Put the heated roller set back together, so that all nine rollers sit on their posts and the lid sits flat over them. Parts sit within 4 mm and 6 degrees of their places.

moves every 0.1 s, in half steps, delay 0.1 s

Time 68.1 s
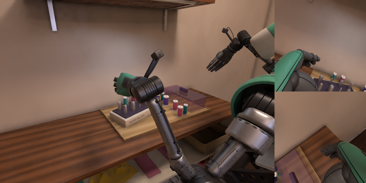C520 R611549492428569493530540586095t515488623i521606624m504606625r487607622l472604602e708551489 L498548396526549583588523459096t515512623i521394624m504394625r487393622l472396602e546605333

hold
B500503500
B500509500
B500519500
B499529500
B499538500
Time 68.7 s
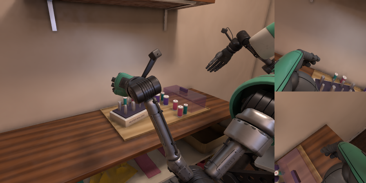C520 R608549490427568493530541586095t515488623i521606624m504606625r487607622l472604602e706551487 L495547393525549583588523459096t515512623i521394624m504394625r487393622l472396602e543605331

L495502494 B499546500
B500553500
B499558500
B499560500
B499562500
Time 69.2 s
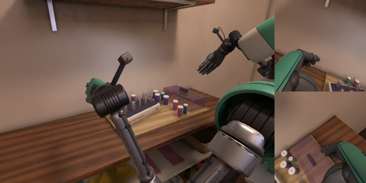C520 R588549473428569493530541586095t515488623i521606624m504606625r487607622l472604602e688551472 L475548376526549583588523459096t515512623i521394624m504394625r487393622l472396602e525605316

B499563500
B499562500
B499559500
B499554500
B499548500
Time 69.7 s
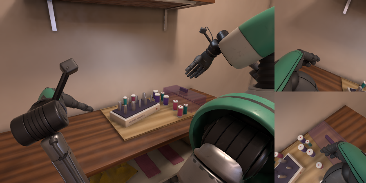C520 R564549452428569493530540586095t515488623i521606624m504606625r487607622l472604602e664551452 L450548356526549583588523459096t515512623i521394624m504394625r487393622l472396602e501605296

B499541500
B500533500
B500523500
B500513500
hold
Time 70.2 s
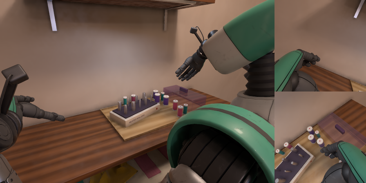C520 R550549441428569494531540586095t515488623i521606624m504606625r487607622l472604602e648551438 L436548344526549583588523459096t515512623i521394624m504394625r487393622l472396602e485605283

hold
hold
hold
hold
hold
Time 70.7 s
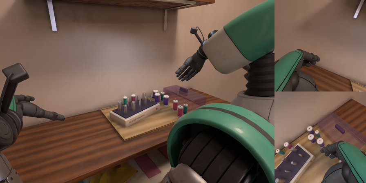C520 R551549441428569493530540586095t515488623i521606624m504606625r487607622l472604602e648551438 L437548345526549583588523459096t515512623i521394624m504394625r487393622l472396602e485605283

hold
hold
hold
Ri501500500r500494501l500499500
Ri502500500m501500500r500467498l502482507
Rm502500500r502438474l505451500
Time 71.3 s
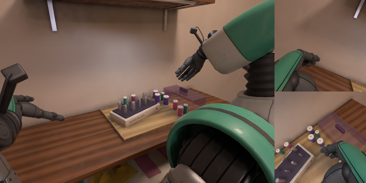C520 R551549441428569493530540586095t515488623i522605624m504606625r487603622l472603603e648551438 L437548345526549583588523459096t515512623i521394624m504394625r487393622l472396602e485605283

Ri502500500m502500500r502444453l507437475
Rr503468451l505455455
Rr502492471l503483458
Rr500499490l500499479
Rl501500496
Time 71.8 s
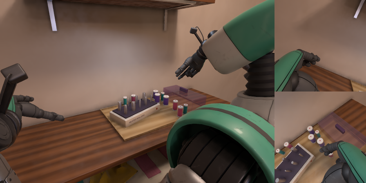C520 R551549441428569493530540586095t515488623i524605624m506606625r490540572l478538567e648551438 L437548345526549583588523459096t515512623i521394624m504394625r487393622l472396602e485605283

R500500500496502502500t500505501i500492501m500495500r500501496l501500497
R502502501487504508500t500510501i500486501m500489500
R503504502478506514500t500511501i500486501m500488500
R505504503468510521500t500513500i500489500m500488500r500500499
R504506505462512527500t500512500i500489500m500488500
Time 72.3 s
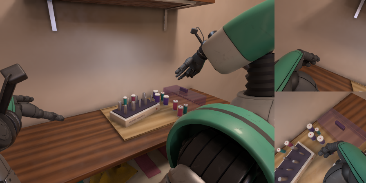C520 R551550441423563489530551580080t515498624i524591626m506595625r490540566l479539560e652552436 L437548345526549583588523459096t515512623i521394624m504394625r487393622l472396602e485605283

R504508505458512529500t500513500i500489500m500488500
R504510505456512528500t500514500i500489500m500488500
R503508507456514528500t500512500i500488500m500488500
R501508506458514529500t500510500i500495500m500488500
R499508504458514529500t500507500i500494500m500495500
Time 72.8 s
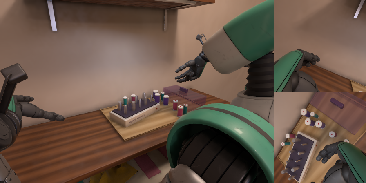C520 R551551442408535481521583552042t515517624i524574626m506577625r490540566l479539559e665552428 L437548345526549583588523459096t515512623i521394624m504394625r487393622l472396602e485605283

R499510504459514527500t500502500m500496500
R497510505457512526500t500503500
R495510504457512526500t500506499i499496499m500495499r500500499
R495510504458514529500t500501500i500500499m500499500r500500499
R494512505459516527500i500501500r500500499
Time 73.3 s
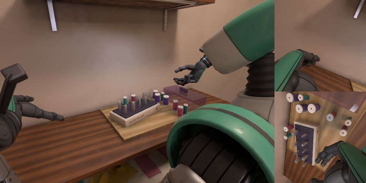C520 R549552443402508484505598520031t515523624i524569626m506570625r490540566l479539559e672548421 L437548345526549583588523459096t515512623i521394624m504394625r487393622l472396602e485605283

R491512506457516526500r500500501
R489510505457514526500t500499500
R487510505457516526500
R484512506457516526500
R483512507457516526500
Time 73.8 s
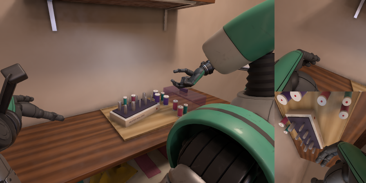C520 R547554445402481501481597484032t515523624i524571626m506570625r490540567l479539559e676546416 L437548345526549583588523459096t515512623i521394624m504394625r487393622l472396602e485605283

R480512508457518523500r500500499
R477510508457518523500
R473512508457518523500
R469512510458518522500
R466512513455520520500
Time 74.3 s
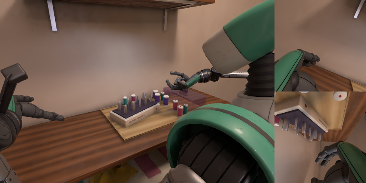C520 R541557449412464530454575453032t515523624i524571626m506570625r490540566l479539559e674549419 L437548345526549583588523459096t515512623i521394624m504394625r487393622l472396602e485605283

R462512515454522517500
R457514516455522515500
R454514517459520513500
R452514520460520509500
R445514523459520503500
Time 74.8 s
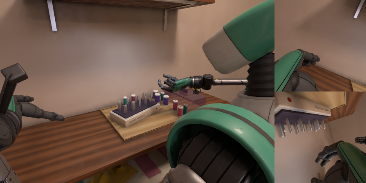C520 R532560454424468556436549441032t515523624i524571626m506570625r490540566l479539559e667556426 L437548345526549583588523459096t515512623i521394624m504394625r487393622l472396602e485605283

R436518526457522499500
R431524530455522495500e418490548
R427524532452522491500
R425524533453522487500
R427524532454522482500
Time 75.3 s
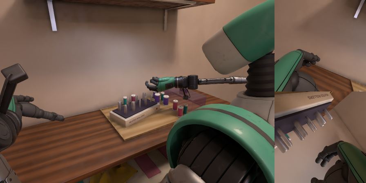C520 R515567463438498579424525440032t515523624i524571626m506570625r490540566l479539559e644553440 L437548345526549583588523459096t515512623i521394624m504394625r487393622l472396602e485605283

R429526531454520482500
R432524531454520482500
R436526529454520482500
R439524528454520482500
R443526526454520482500
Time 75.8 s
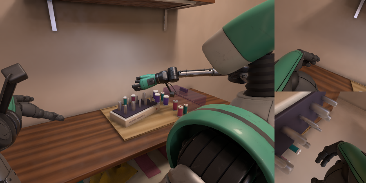C520 R500575471454535581417516446032t515523624i524571626m506570625r490540566l479539559e625546444 L437548345525549583588523459096t515512623i521394624m504394625r487393622l472396602e485605283

R448526525453520484500
R452526523452522488500
R455524522455524491500
R459526520457524492500
R466524518460524494500
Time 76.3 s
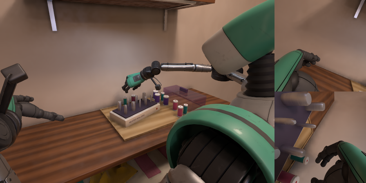C520 R488583477475571566409507459032t515523624i524571626m506570625r490540566l479539559e603544442 L437548345526549583588523459096t515512623i521394624m504394625r487393622l472396602e485605283

R472520515468520497500
R479516512475518497500
R486512510481514499500
R491508506487510501500
R496502502494504501500
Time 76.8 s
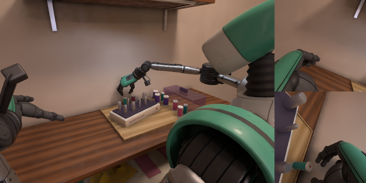C520 R481589480488588547403501474032t515523624i524571626m506570625r490540566l479539559e588548438 L437548345526549583588523459096t515512623i521394624m504394625r487393622l472396602e485605283

hold
R500500500500500500500
R500500500
hold
R500500497
R499500492e500492500
R496508488
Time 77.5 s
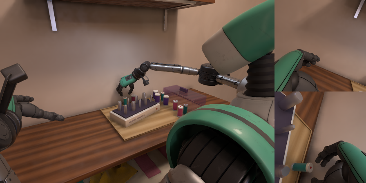C520 R481590480488588545403500476032t515523624i524571626m506570625r490540566l479539559e588547437 L437548345526549583588523459096t515512623i521394624m504394625r487393622l472396602e485605283

R496520492
R500530497
R500528500
R502522501
R502518501
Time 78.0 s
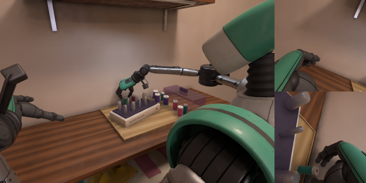C520 R480595479488588545403500476032t515523624i524571626m506570625r490540566l479539559e588549437 L437548345526549583588523459096t515512623i521394624m504394625r487393622l472396602e485605283

R500510500
hold
hold
hold
Rt500505500i500494500m500495500
Rt500510500
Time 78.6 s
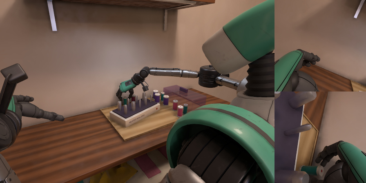C520 R480597479488588545403500475032t515523624i524570626m506570625r490540566l479539559e588550437 L437548345526549583588523459096t515512623i521394624m504394625r487393622l472396602e485605283

Ri500494500m500495500
Rt500504500i500494500m500495500
Rt500503500m500495500
Rt500503499i500498499m500498499
Rt501510497i499497498m500498498r500500498l500501498
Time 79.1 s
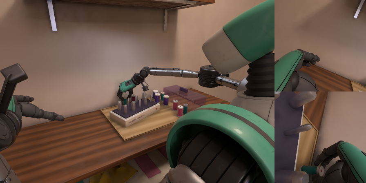C520 R480597479488588545403500475016t515531625i524562626m506563626r490540566l479539559e587550437 L437548345526549583588523459096t515512623i521394624m504394625r487393622l472396602e485605283

Rt502514495i499495498m500496497r500500497l500500497
R500492500t501512496
R500478500i499493498m500494498r500500497l501500497
R504452498i499492498r500500497
R511426495500502500500l501501498
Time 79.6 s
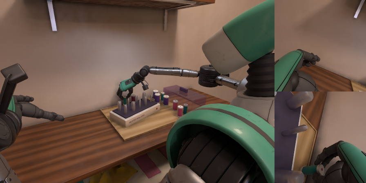C520 R480593479488588545403500475014t516534623i524563625m506563625r490540562l479539555e588549437 L437548345526549583588523459096t515512623i521394624m504394625r487393622l472396602e485605283

R523406492497508500500r500500497l500500498e524446504
R542400485496514499500
R564406479494520501500t500511497r500501497l500500498
R580422473493524500500
R592440469490528500500
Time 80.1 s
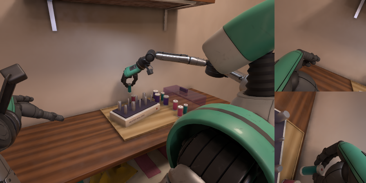C520 R490572475492589544401499486014t515533624i524562625m506563625r491540558l479540553e596538439 L437548345526549583588523459096t515512623i521394624m504394625r487393622l472396602e485605283

R600456465490532500500i499494498r499501499l500501499
R600472465490532500500e588472503
R593484468491530499500
R576496475491524499500r500501499l500501499
R551504482494518498500
